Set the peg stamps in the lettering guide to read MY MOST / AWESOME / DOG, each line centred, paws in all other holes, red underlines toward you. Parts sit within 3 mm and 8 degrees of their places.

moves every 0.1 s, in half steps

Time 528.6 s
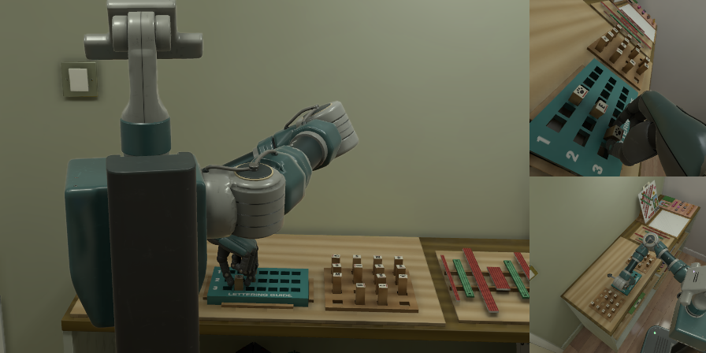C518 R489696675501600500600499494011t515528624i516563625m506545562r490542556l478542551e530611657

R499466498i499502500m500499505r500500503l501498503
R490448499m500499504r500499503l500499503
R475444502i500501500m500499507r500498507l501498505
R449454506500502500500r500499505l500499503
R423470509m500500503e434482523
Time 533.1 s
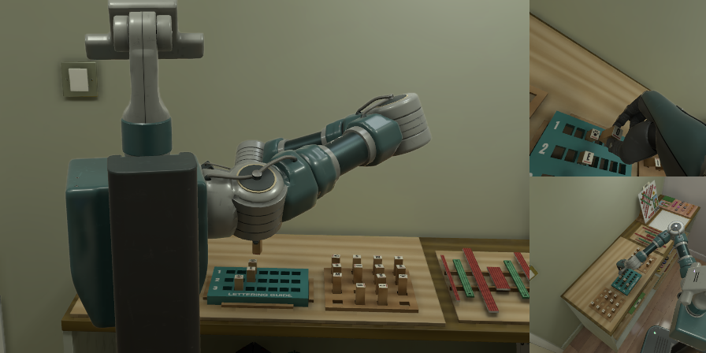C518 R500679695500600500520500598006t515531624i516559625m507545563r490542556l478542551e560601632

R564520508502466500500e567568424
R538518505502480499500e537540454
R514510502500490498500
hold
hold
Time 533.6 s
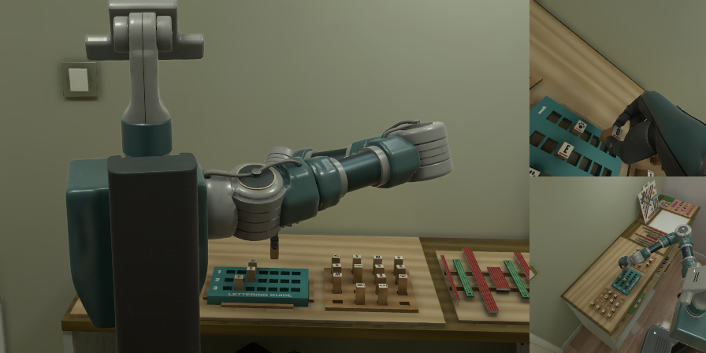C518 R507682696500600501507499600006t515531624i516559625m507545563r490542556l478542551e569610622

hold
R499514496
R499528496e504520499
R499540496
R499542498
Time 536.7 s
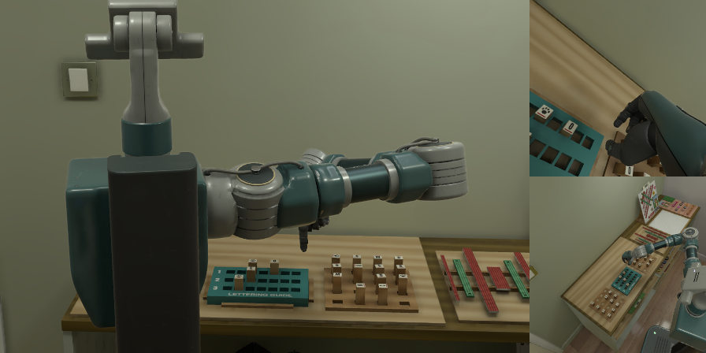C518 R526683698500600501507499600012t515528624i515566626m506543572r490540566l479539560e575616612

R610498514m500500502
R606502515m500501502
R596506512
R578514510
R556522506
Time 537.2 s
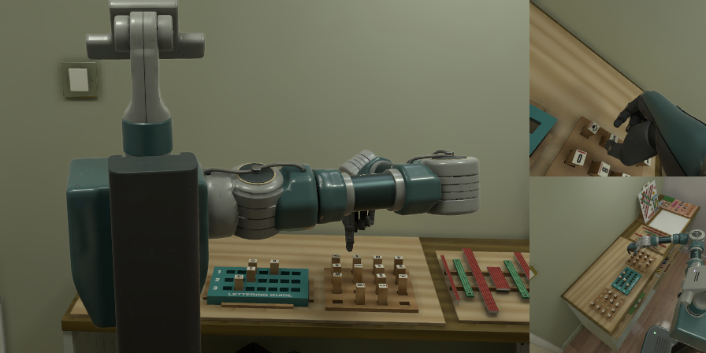C518 R550686702500600500508500600012t515528624i515566626m507543574r490540566l479539560e578619602

R534524503
R515516500
R502504499500502500500
hold
hold
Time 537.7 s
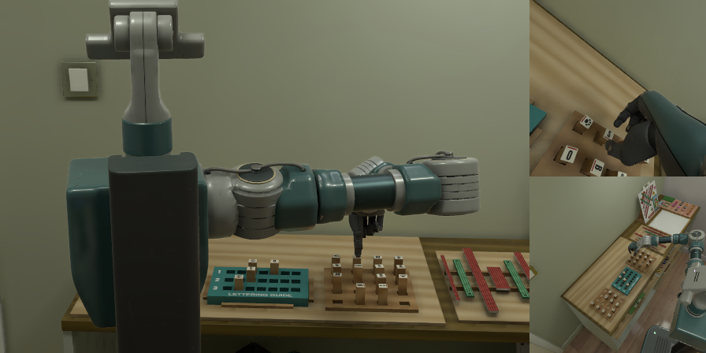C518 R553689702500600500508500600012t515528624i515566626m507543574r490540566l479539560e578619602

R496516499
R496532499t500503500i500496500
R499538498t500505500i500494500
R499528498i501494500
R499516496t500504500i501493500
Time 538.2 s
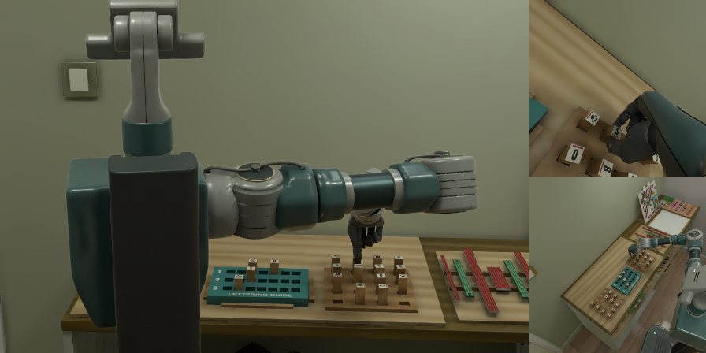C518 R553695702500600500508500600007t515531624i516562626m507544574r490540566l479539560e577619604

Rt500502499i501495498
R499500498t501508498i501491497m500500498r500500498l500500498
Rt501514496i502487495m500500497r500500497
Rt502515495i502487495m500500497l501500497
R499488498t501515495i502486495m500500497r500500497
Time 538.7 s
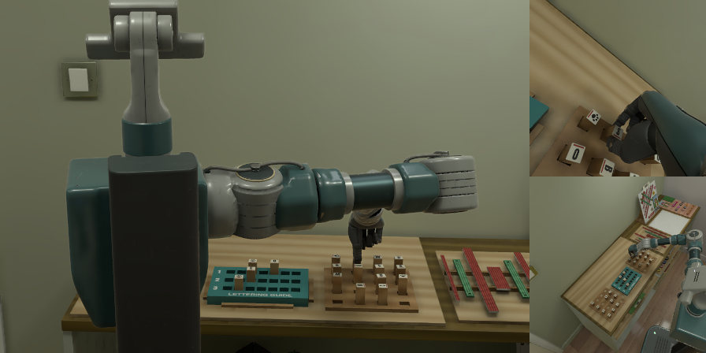C518 R553696702500600500508500600005t515532624i516560625m507544571r490540563l479539557e577619604

R499470498m500500497r500500497l501501498
R494446499m500500497l501500498
R488426497t502514496m500500497r500500497l500500498
R477424494
R461436492m500500497r500501497l500500498
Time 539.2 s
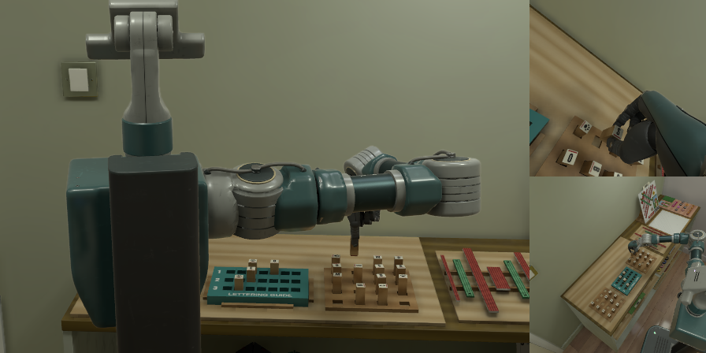C518 R550681702500600500508500600005t515532624i516560625m507544567r490540559l479540554e578619601

R437460488
R415480485m500500497l500501498
R398494480500498500500
R390500478m500501498r499501499
R392502479
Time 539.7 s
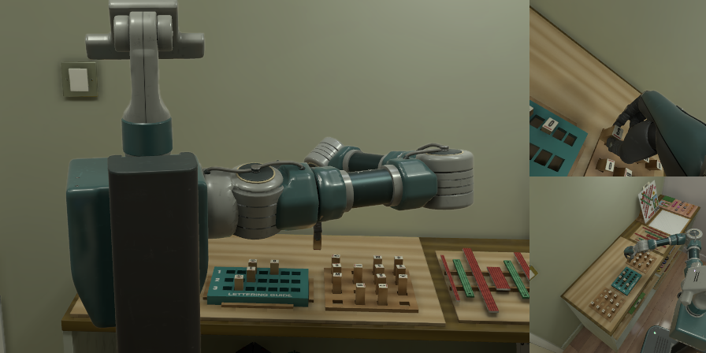C518 R528678698500600501508499600005t515532624i516560625m507545563r490541557l478541552e577617606

R404506480r500501499l500501499
R423512485e481482541
R445520488500498500500e483482535
R467518492r500501499
R485512494
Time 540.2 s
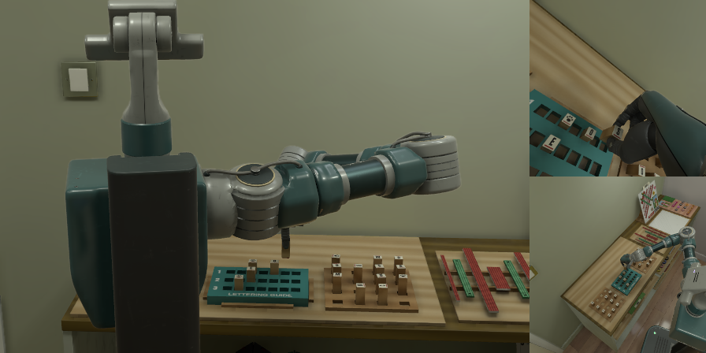C518 R513682695500600501507499600005t515532624i516560625m507545563r490542556l478542551e572614616

hold
hold
hold
R499514496498502500500
R499528496494502499500
R499540496
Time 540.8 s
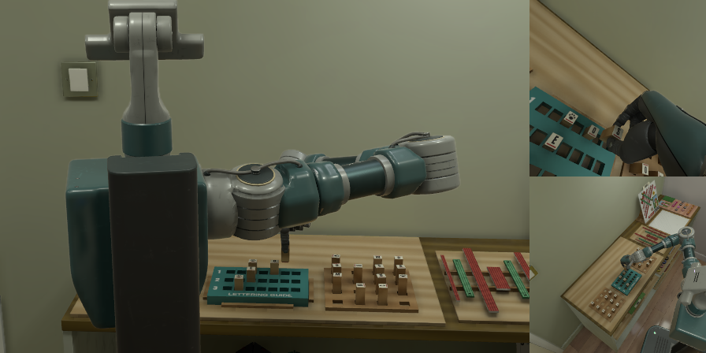C518 R513685695500600499508501600005t515532624i516560625m507545563r490543556l478542551e572615618

R498540500
R499538498
R499532498
R499526498
R499522498
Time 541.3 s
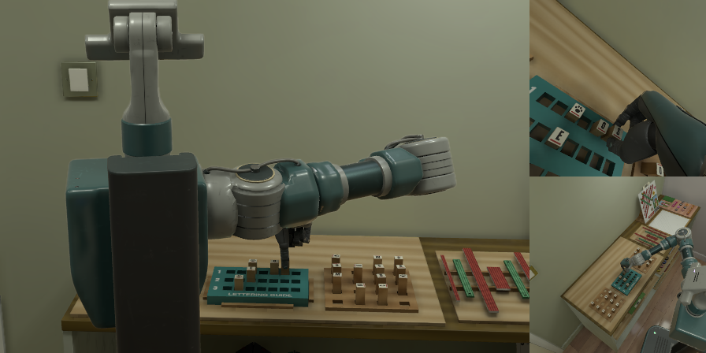C518 R513694695501600498508502600005t515532624i516560625m507545563r490543556l478542551e570616620

R499514498
hold
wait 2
R499500498t501507498i501493498
Rt501500500i500499500
R498502500t500499500i500501500
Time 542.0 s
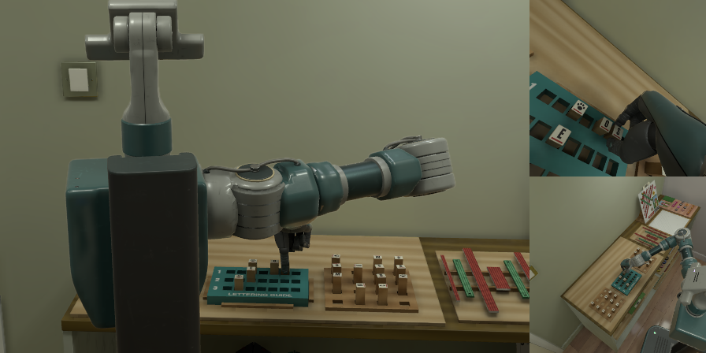C518 R513696695501600498508502600006t515531624i515560626m507545563r490543556l478542551e570617621

Rt500498500i500501500
R499500498t500498500i500502500
Rt500498500i500503500
Rt500498500
Rt500499500i499503500m500500503r500498503l501498502
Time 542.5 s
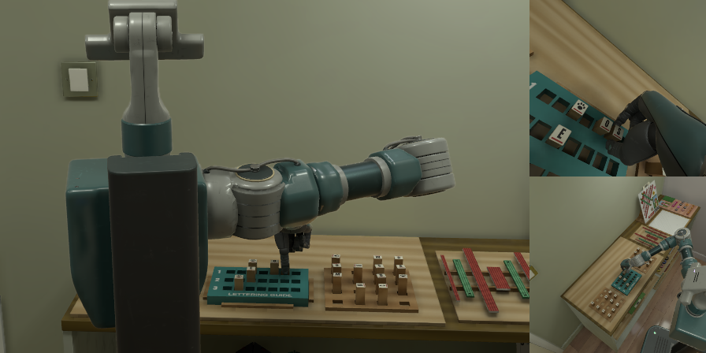C518 R513696695501600498508502600011t515528624i516564626m507545563r490543556l478542551e570617621

R498486500m500499507r500498506l501498505
R498464500i500501500m500499504r500499505l500499504
R506446500m500498505r500500503l500499503
R521444499m499499504r500500502l500500502
R545454503m499499504
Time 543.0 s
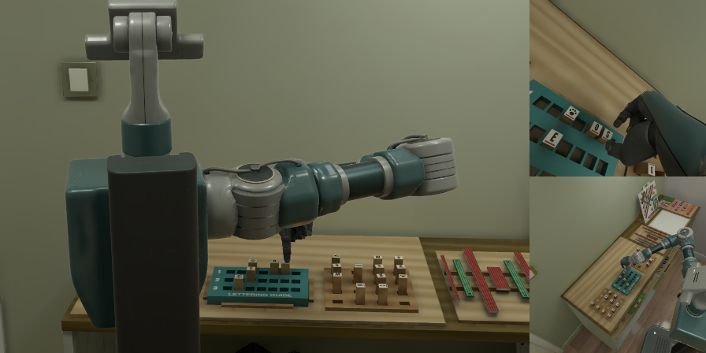C518 R515688696501600498508502600012t515528624i515566626m507543571r490541562l478539556e572616617

R568470507502498500500r500500502l500500502
R592484511m500501502r500500502
R611492512l500500502
R621496512r500500502
R625498513502498499500m500500501l501500501
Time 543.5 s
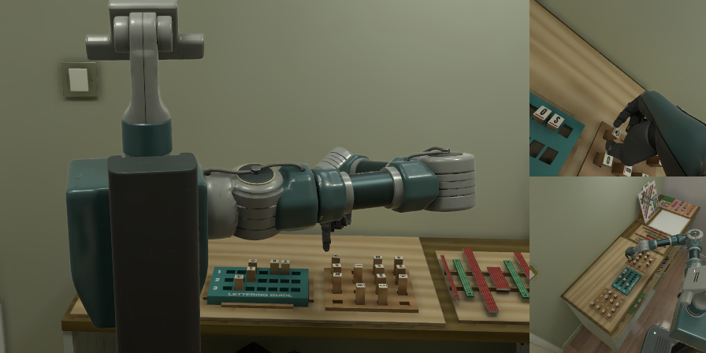C518 R539683698500600499507501600012t515528624i515566626m506543574r490541565l478539559e577619604

R618502514
R604508512
R582516509502500499500
R559526505
R535524501
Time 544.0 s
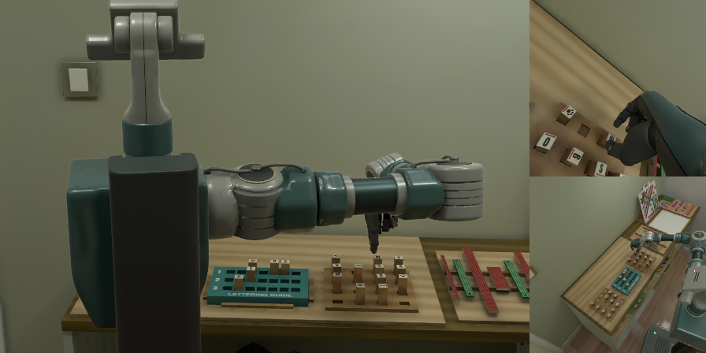C518 R563687701500600500506500600012t515528624i515566626m506543574r490541565l479539559e579620598

hold
R500502498
hold
hold
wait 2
R496498499
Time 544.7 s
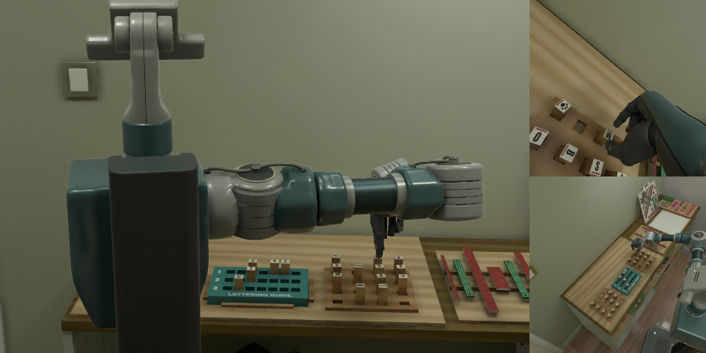C518 R565689701501600500506500600012t515528624i515566626m506543574r490541565l479539559e579620598

hold
R497498497
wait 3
R499514498501498502500
R499530498t500503500i500496500
R499536498t500505500i500494500
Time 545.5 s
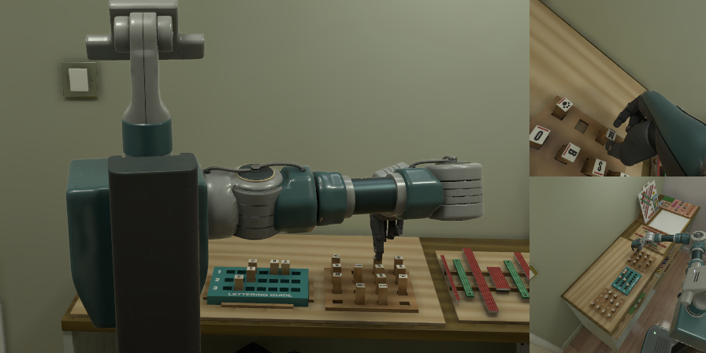C518 R565692701500600501505499600011t515528624i515565626m506543574r490541565l479539559e579620599

R497528497500498500500i500494500
R499516498t500504500i501493500
R499506496i501495498
Rt501508497i502490496m500500498r500500498l500500498
Rt501514495i502486494m500500497r500500497
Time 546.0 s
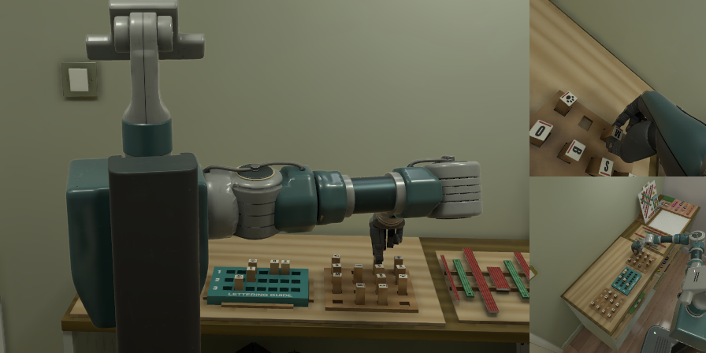C518 R564696701499600501504499600006t515531625i516560625m506543574r490541565l479539559e578620600

Rt502515495m500500497l501500497
R498488500m500500497r499500497
R498470500m500500497r499500497l501500498
R496446499500508500500m500500497l500500498
R493428496500518500500m500500497r500501497l500500498
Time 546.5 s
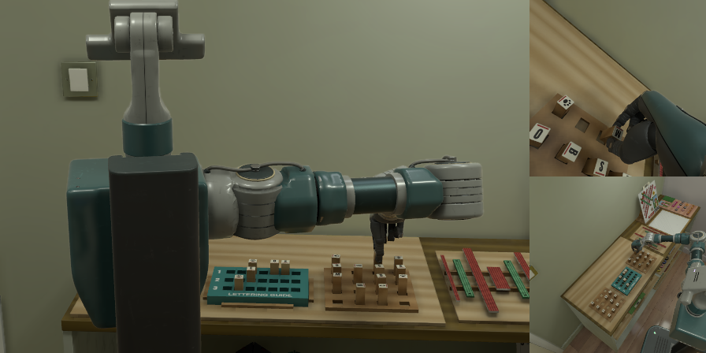C518 R565691701499600501506499600005t515531624i516559625m506544569r490540561l479539555e579620598

R483424496500536500500
R474436496500554500500m500500497r500501497l500501498
R462458496500570500500
R450480495500580500500i502487496m500500497r500501498l500501498
R438496492498588500500
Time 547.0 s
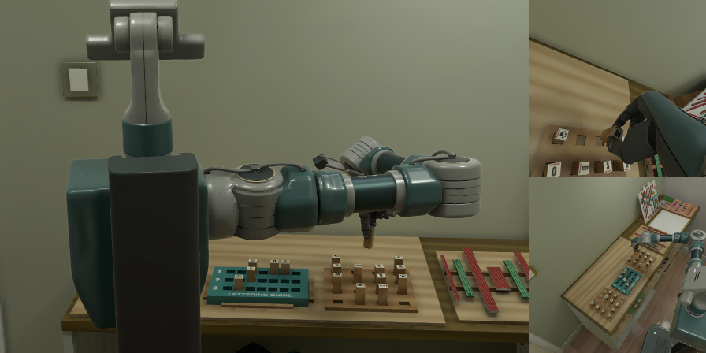C518 R558678701499600501551499586005t515532624i516559625m507544565r490542557l478540552e578619602

R432500493498590500500e463480596
R430500492498590500500m500501498r500501499l500501499e452478607
R432500491500590498500e444478606
R433500489498592500500e434488607
R432500491498592500500
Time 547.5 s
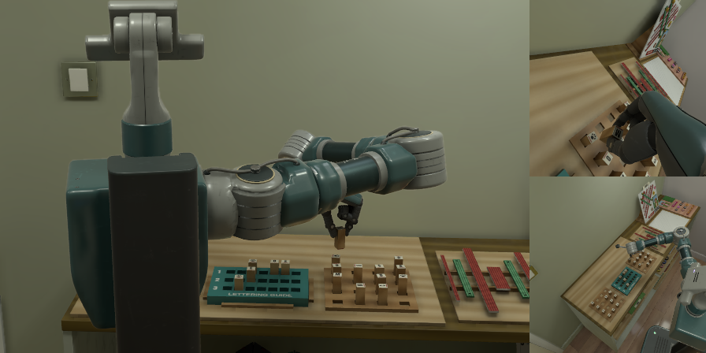C518 R542678699500600502597499525005t515532624i516560626m507545562r490543556l478542551e566614627

R428502490498592501500
R428504490498590501500e424480580
R431500489498590500500e420464572
R432496491498592500500e418454564
R432498491500592500500e429476550
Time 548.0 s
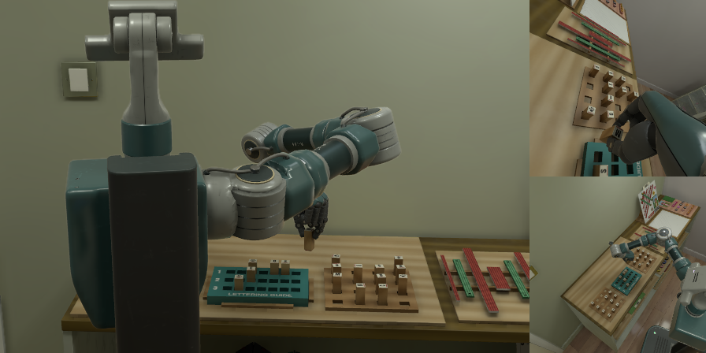C518 R525678697501600500587499450005t515532624i516560626m507545562r490543556l478542551e548609646

R434498493500592500500e438488540
R435500490500590500500e451500531
R434498491500590502500e464504522
R436502490500586502500
R444506492500576500500
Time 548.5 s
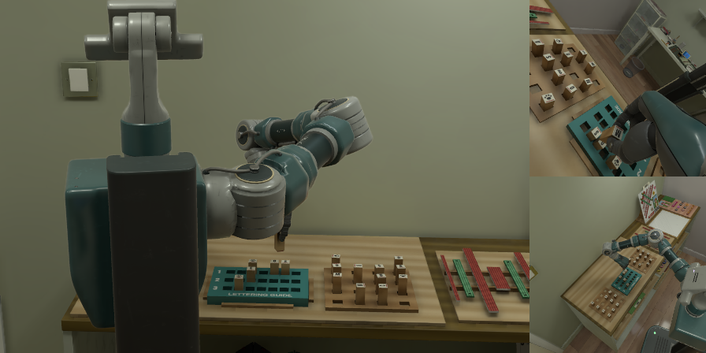C518 R509678696501600499527499404005t515532624i516560626m507545562r490543556l478542551e536608654

R454514493502560500500
R467520494502544500500
R481520495501528502500
hold
R497502497500502500500
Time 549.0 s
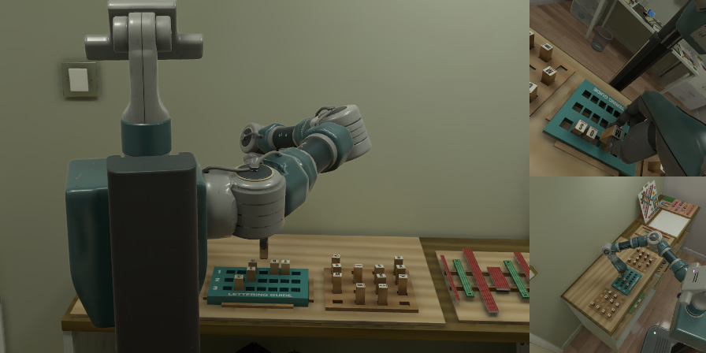C518 R501682695500600499492499400005t515532624i516560626m507545562r490543556l478542551e537611654

R499498498
hold
R499500498
R497514497500498502500
R497528497500496502500
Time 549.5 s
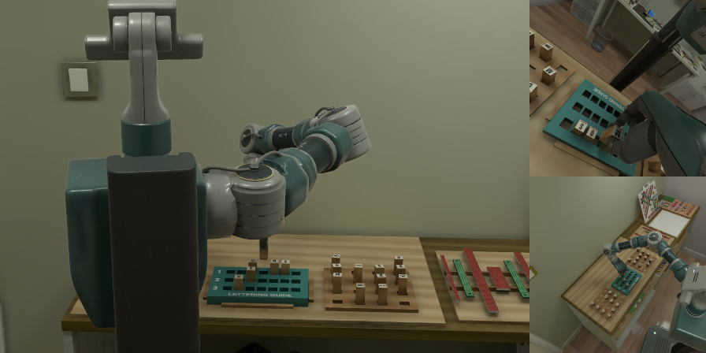C518 R501683695500600499493499400005t515532624i516560626m507545562r490543556l478542551e536612654

R497540497
R499542498
R499538498
R499530498
R499524498
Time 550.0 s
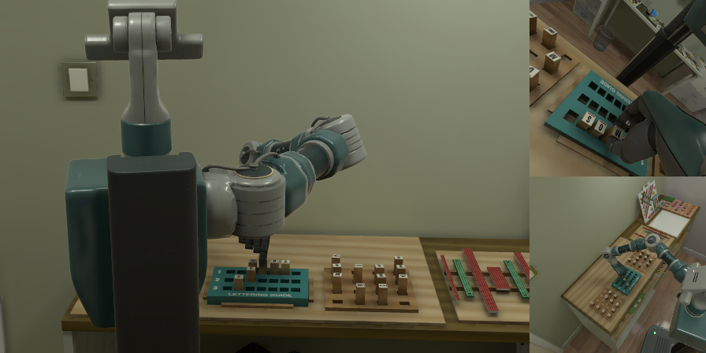C518 R501692695500600499495499400005t515532624i516560626m507545562r490543556l478542551e534617655

R499522496
R499514498
hold
hold
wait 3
R500498498
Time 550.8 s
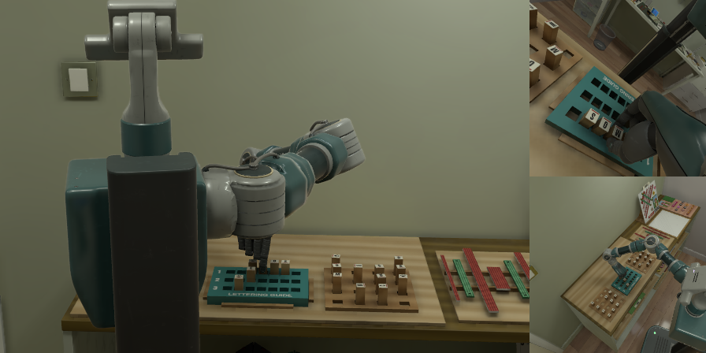C518 R501695695500600499495499400005t515532624i516560626m507545562r490543556l478542551e534618656

hold
hold
hold
R499500496t501511497i502490497
R499502496t500504499i500496499
Rt500499500i500501500
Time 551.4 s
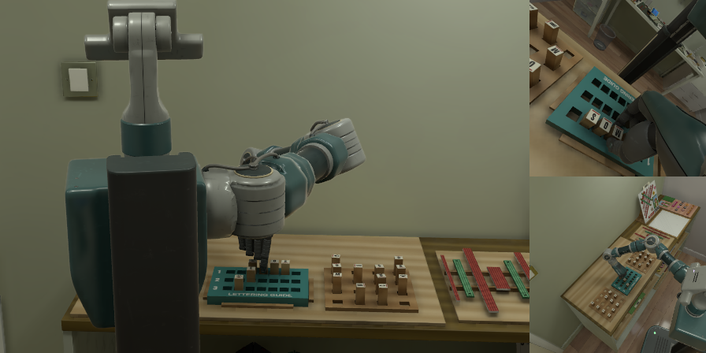C518 R501696695500600499495499400006t515532624i516560626m507545562r490543556l478542551e534618656

Rt500499500i500501500
Rt500498500i500502500
Rt500498500i499502500
Rt500497500i499503500
Rt500498500i499504500m500500502r500499502l500499501
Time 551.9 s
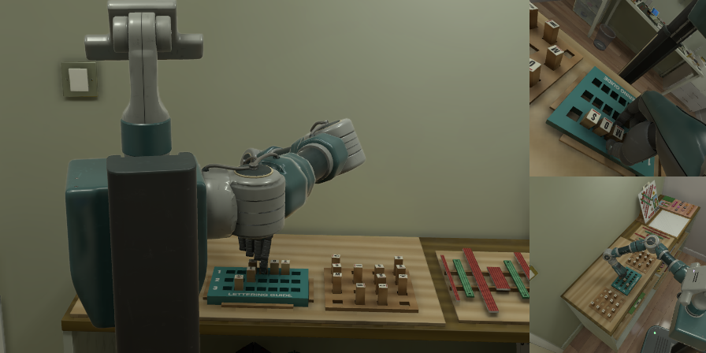C518 R501696695500600499494499400011t515528624i515563626m507545562r490543556l478542551e534619656

Rt501500500i500503500m500499505r500499504l500499504
R499484498t500501500m500499508l500499503
R499462498m500500505r500499506l501499505
R507446496500498500500m500500502
R522444495m500500502r500499505l500500503
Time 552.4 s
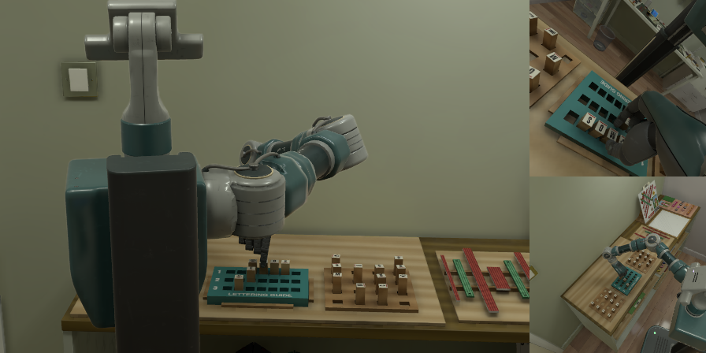C518 R502690695500600499495499400012t515528624i515566626m507544569r490541563l478540557e536616655

R548456491500494500500r500500502l500500502e527472482
R573472490500492500500r500500502
R599486486500490498500m499500502
R617494485500490498500l501500501
R618500483500488500500m500500502
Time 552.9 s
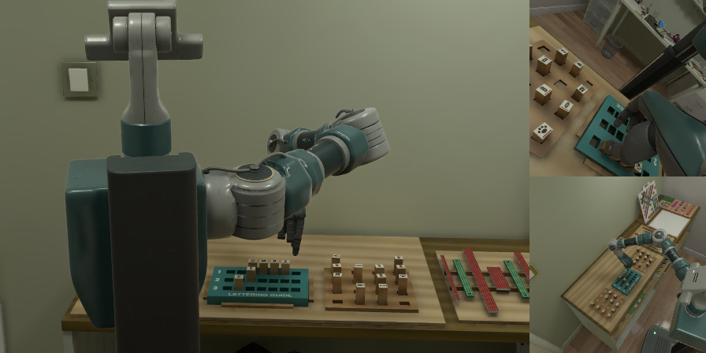C518 R521684693500600499502499400012t515528624i515566626m506543572r490541566l478540559e546611648

R607508484498490500500m500500502
R582516488499492498500l500499501
R556526490500494498500
R531524493
R514512495
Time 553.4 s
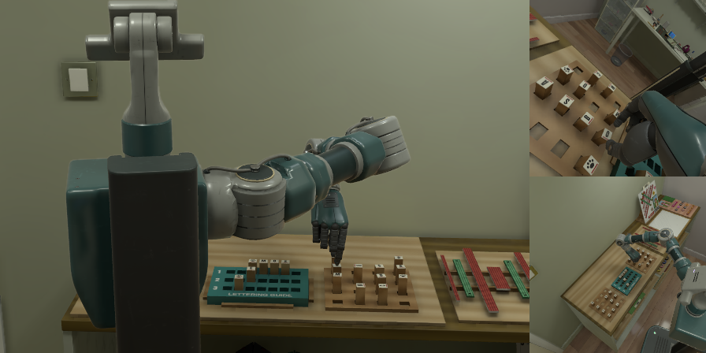C518 R541688690500600499508499400012t515528624i515566626m506543574r490541566l479539560e553614642

hold
hold
hold
R497514497
R495530497t500502500i500495499
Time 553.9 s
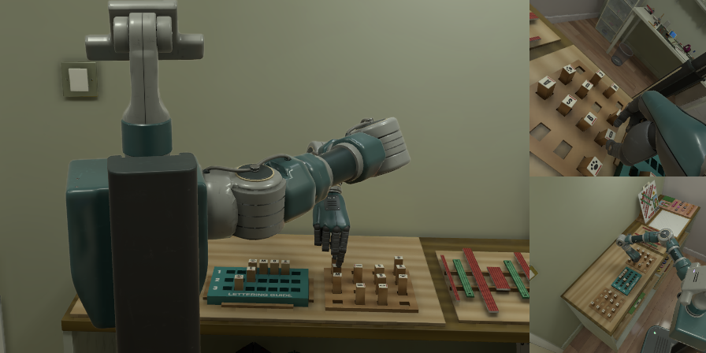C518 R541690690500600499508499400011t515528624i515566626m506543574r490541566l479539560e553614642

R497536497t500504500i500493499
R499528498t500504500i500494500
R499514498t500504500i500496500
Rt500502499i500497499l500500499
Rt501507498i501492497m500500498r500500498l500501498
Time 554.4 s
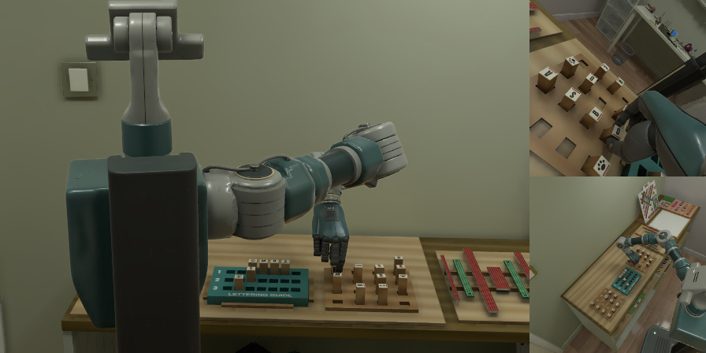C518 R541695690500600499508499400006t515531624i515561625m506543574r490541566l479539560e552617643

Rt501513496i502488495m500500497r500500497l501500497
Ri502488496m500500497l501501497
R499490498t501515496i502488496m500500497r500500497
R499472498m500500497r500500497l501500498
R497448497500492500500t502514496m500500497l500500498e503474495
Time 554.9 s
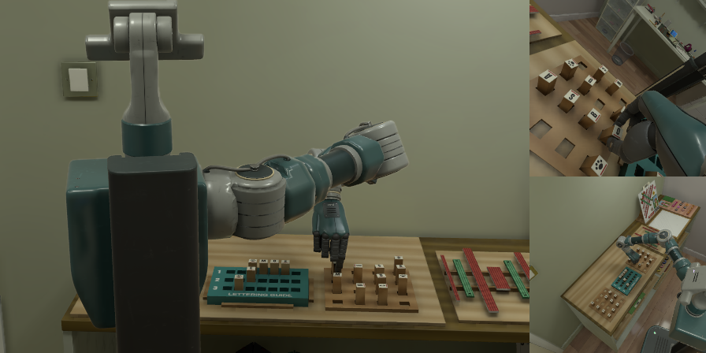C518 R541692690500600499508499400005t515532624i516560625m506544569r491541561l479540556e552616643

R495426497500480500500t502513496m500500497r500500497l500500498
R490422498500462500500
R484436496500444500500m500500497r499501497l500501498
R477460494500428500500
R468482494500416500500m500500497r500501498l500501498
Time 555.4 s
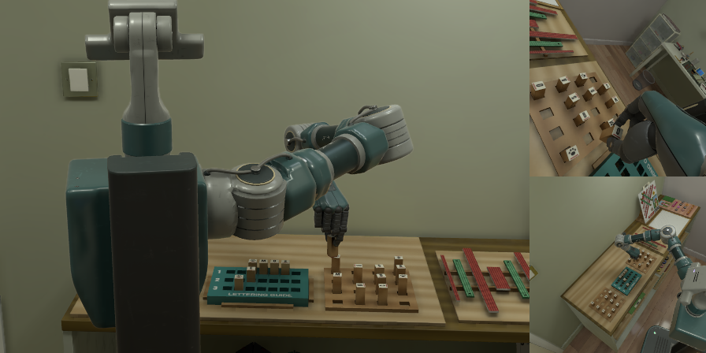C518 R538678690500600499550499413005t515532624i516560625m506544565r490541558l479541553e554608641

R463494493500408500500e498484500
R459498492498406500500e501482494
R459498490498406500500m500501498r499501499l500501499e507482489
R459500492500408500500
R459500492500408500500
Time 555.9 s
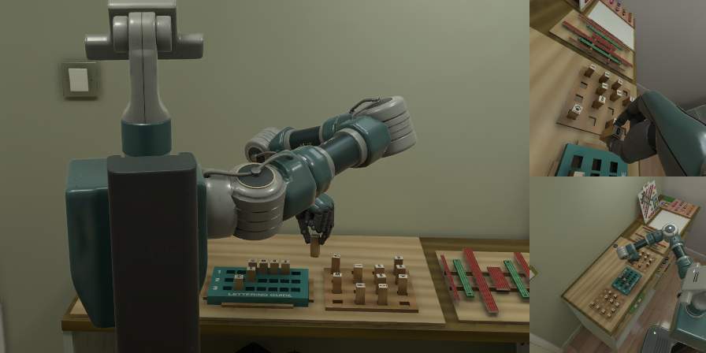C518 R528678688501600499597499477005t515532624i516560625m506545562r490542556l478542551e555604639

R459500492500406500500
R459498492500406500500
R457498489500406502500
R457498489500406502500e540518457
R459500492500406500500e548536448
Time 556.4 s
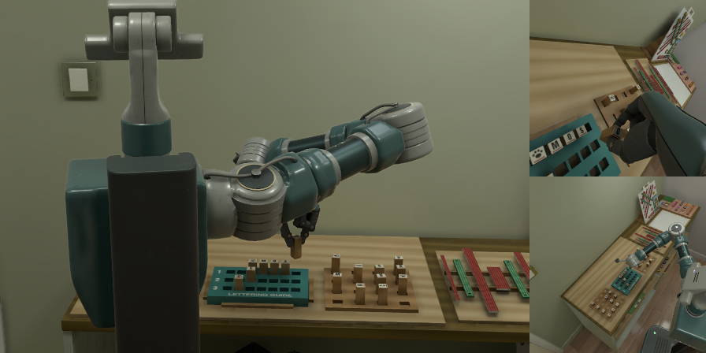C518 R518678687501600500583500555005t515532624i516560625m506545562r490542556l478542551e562604631

R461500492502408500500
R461498492502408500500
R461498492500412500500
R465504491500420500500
R472514495500436502500
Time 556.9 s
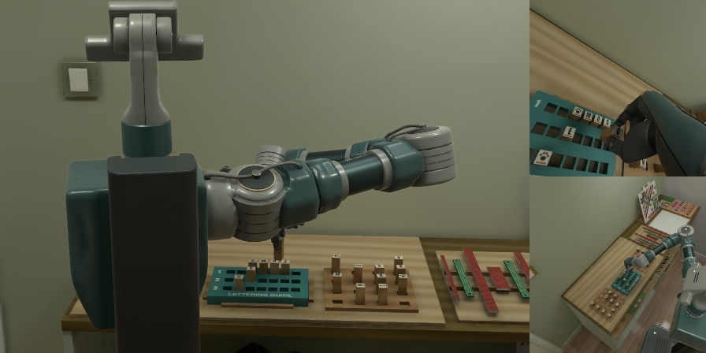C518 R509678685501600501524499597005t515532624i516560625m506545562r490542556l478542551e571611619

R481522495501456502500
R488520497501474502500
hold
R499502498
R499500498500500500500
hold
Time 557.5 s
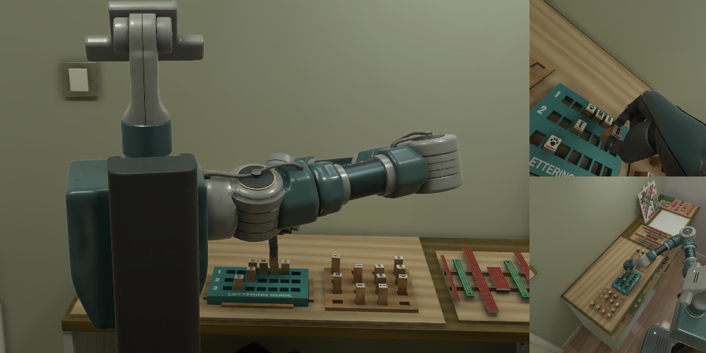C518 R507682685500600501507499600005t515532624i516560625m506545562r490542556l478542551e573614616

hold
R499514498498500500500
R497528497
R497542497498498500500
R499542498
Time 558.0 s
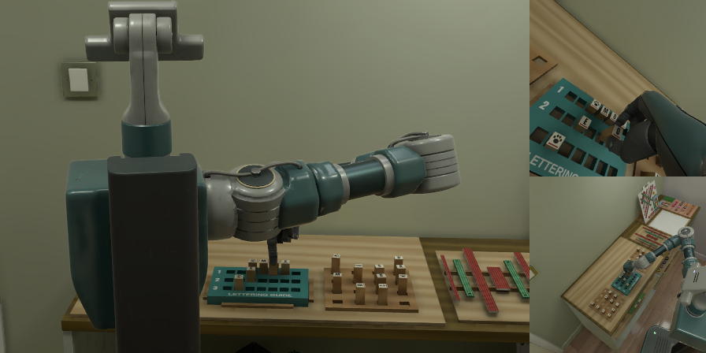C518 R507688685501600500507500600005t515532624i516560625m506545562r490542556l478542551e572614617

R499538498
R499530498
R499526498
R499522498e501516502
R499514498
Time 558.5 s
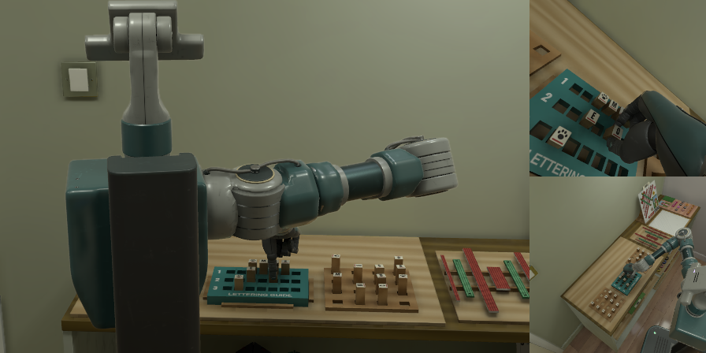C518 R507695685501600500506500600005t515532624i516560625m506545562r490542556l478542551e571617619

hold
R499500498
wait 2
R499500498t501507498i501493498
R498502500t500499500i500499500
Ri500501500
Rt500499500i500502500
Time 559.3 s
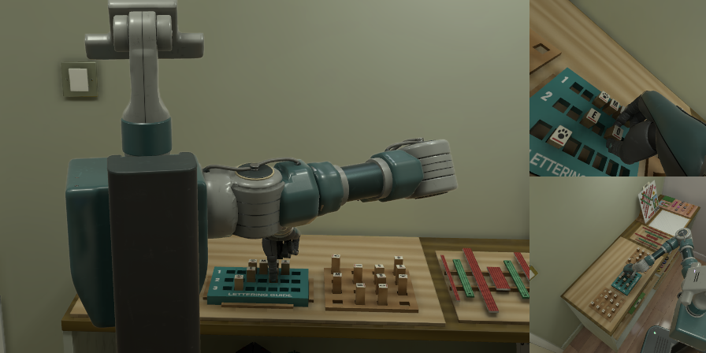C518 R507696685501600500506500600008t515530624i516561625m506545562r490542556l478542551e571618620

Rt500499500i500502500
Rt500498500i500502500
hold
Rm500500502r500499502l500499501
Ri499502500m500499507r501497503l500500503
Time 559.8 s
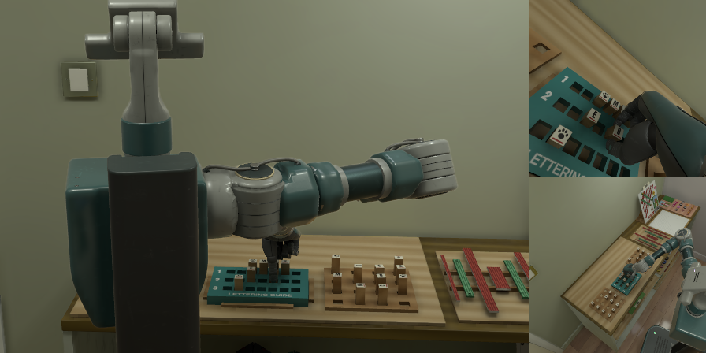C518 R507696685501600500506500600011t515529624i516564625m506545563r490542556l478542551e571618620

R499486498m500499505r500499506l500499503
R499464498t500499500m500499507r500499504l501498506
R507448498500506500500m500500505r500500503
R521444499500516500500m500500505r500500502l500500503
R547454502500532500500r500500502l500500502
